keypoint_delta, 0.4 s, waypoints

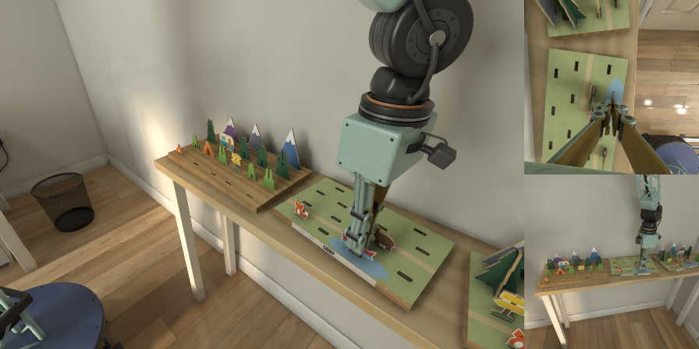R 180 367 351, 1 100 0, -75 0 -66, 3. Camera 1184, 0 54 84, 100 0 0

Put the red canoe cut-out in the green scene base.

R499512501497500496504500502
